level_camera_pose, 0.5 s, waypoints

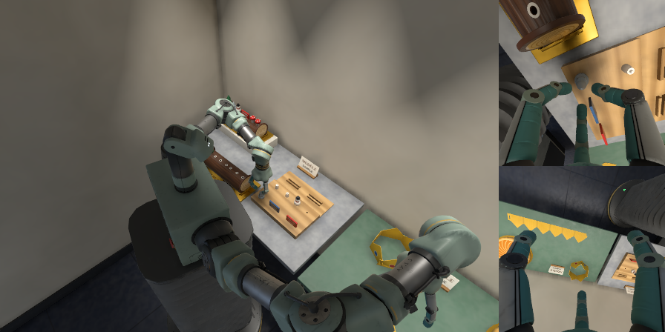R 360 726 265, 0 100 0, -45 0 89, 142, tips 0 -82 147, 71 41 147, -71 41 147. L 49 1087 873, 0 100 0, 62 0 79, 36, tips 0 25 146, 22 -13 146, -22 -13 146. Base. Camera 1193, -1 73 68, 100 1 0
R590681316500600500455500589142t500500500i500500500m500500500 L512772468500600500562500579036t500500500i500500500m500500500 B500500500

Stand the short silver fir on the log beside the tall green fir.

L512785468499600500562500579028t500495500i496502500m504502500
